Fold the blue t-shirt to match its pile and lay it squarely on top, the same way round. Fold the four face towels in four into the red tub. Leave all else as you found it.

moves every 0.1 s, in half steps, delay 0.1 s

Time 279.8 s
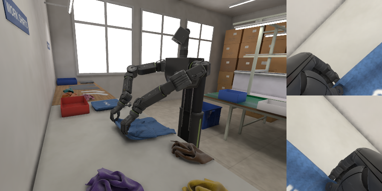C513 R448612493501600501413501451000t514536602i517549605m503547605r489543602l477545592e478523566 L472612451501600501587499550000t514463602i518450606m503452605r489457602l476456592e550523438

R456538474e523538453 L456538474
R460532478 L460530475
R464526480 L466526478
R469520484 L470520482499500501500
R476516485 L474516486e487536534
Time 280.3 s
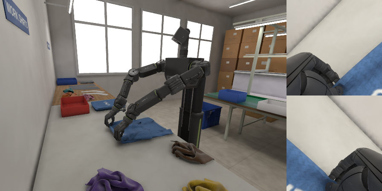C513 R440618489501600501413501451000t514536602i517549605m503547605r489543602l477545592e482530558 L464618447501600500587499550000t515463602i518450606m503452605r489457602l476456592e546530446

R479510488 L480510489
R484506490e517528483 L484506490
hold
L497500497
hold
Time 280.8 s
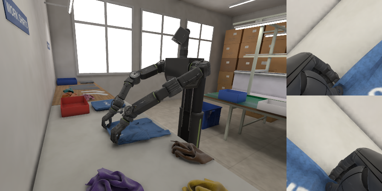C513 R436619486501600500413501451000t514536602i517549605m503547605r489543602l477545592e484533555 L461619445500600500587500550000t515463602i518450606m503452605r489457602l476456592e544534450

hold
hold
hold
hold
R503498503 L504498501
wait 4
Rt501515494
Rt501510497i501491497m500497499r500502500l500502500 Lt500492497i499510497m500504499r500498500l500498500
Rt499500500i501497499m500501500r500505500l500505500 Lt499501501i499504499m501500500r500495500l500495500
Rt499493501i501501499m500503500r500508500l500506500 L501498501t498508502i499500499m500497500r500492500l500494500
Rt499491502i500501500m500503500l500505500 Lt498508502i499499499l500494500
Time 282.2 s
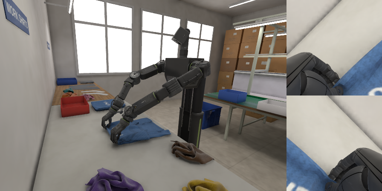C513 R436619487501600500413501451001t514535603i518549606m503548605r489546602l477547592e484534555 L461619445500600500587500550002t514465603i518450606m503452605r489454602l476453592e544534449

Rt499492501i500502500l500504500 Lt498508501m500497500l500496500
R501498501t499493501i500503500m500503500r500503500l500505500 Lt499506500i500497500m500498500r500497500l500496500
Rt500495500i500504500m500504500r500504500l500506500 L503498500t500505500i500496500m500496500r500496500l500495500
R500498500t500498500i500502500m500502500r500503500l500503500 L501498499t500502500m500497500
R499496499t500494500i500506500m500506500r500507500l500506500 L499496499t500506500i500494500m500493500r500493500l500493500
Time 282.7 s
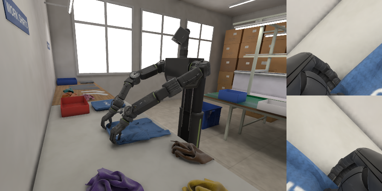C513 R436619487501600500413501451016t513525604i518553605m503554605r489554602l476556592e484534555 L460619445500600500587500550016t512475604i517447605m503446605r489446602l476444592e544534450

R499494499t500498500i500503500m500502500r500503500l500502500 L499492499t500503500i500497500m500497500r500497500l500497500
R499486499t500493500i500508500m500507500r500507500l500507500 L499486499t500507500i500493500m500493500r500493500l500493500
R500476500t500498500i500502500m500502500r500501500l500502500 L500476500t500503500i500497500m500498500r500498500l501498500
R506456503t500493500i500506500m500507500r500506500l501507500 L507458504t500506500i500494500m500494500r500494500l501494500
R513442512 L517442505
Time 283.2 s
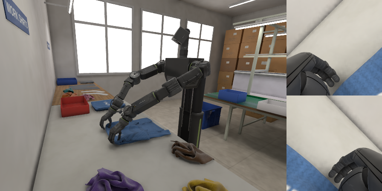C513 R435617486501600500413501451027t513520604i518559605m503559605r489560602l476561592e484532556 L460617444500600500587500550028t512481604i517440605m503440605r489440602l477438592e544532449

R525442538 L547440500
R537450566 L575448491
R544460587e467452598 L597458488e568452418
R547464595500500500500e472456601 L606466488e571456426
R550470595e482464599 L606472491
